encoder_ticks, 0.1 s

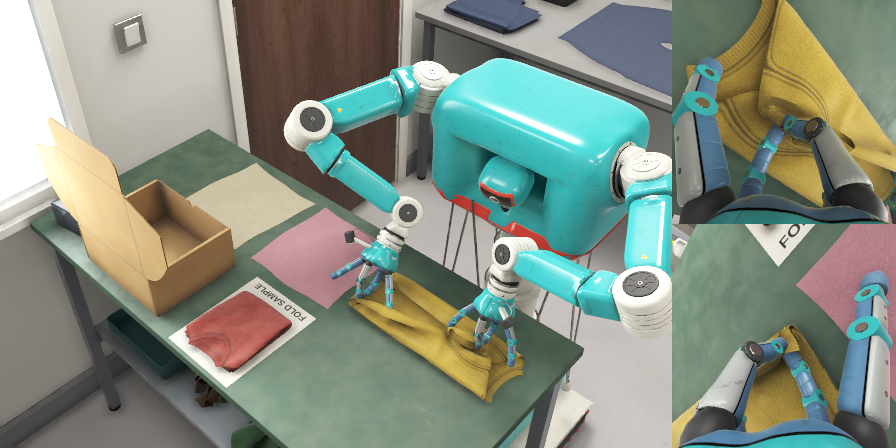R joints 87 40 -112 129 -157 83 128, 428 -144 29, 71 0 -71, -71 0 -71, 0, tips 0 -5 124, 85 0 117, 0 7 122, -85 0 117. L joints 79 47 -92 133 -130 81 109, 369 142 38, 38 -1 -92, 92 0 38, 0, tips 0 4 123, 75 0 122, 0 -6 121, -76 0 122. Torso joints 412. Base. Camera 1312 677 1257, -54 -54 -64, -69 72 -3
3043,2498,773,3515,265,2987,3501,0,0,-5,124,85,0,117,0,7,122,-85,0,117,2953,2581,997,3558,567,2965,3291,0,0,4,123,75,0,122,0,-6,121,-76,0,122,412,0,0,2048

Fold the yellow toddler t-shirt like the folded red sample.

3043,2498,773,3515,265,2988,3501,0,0,-16,122,90,0,113,0,14,121,-90,0,113,2952,2581,997,3558,567,2965,3291,0,0,16,122,91,0,113,0,-15,121,-88,0,116,412,0,0,2048
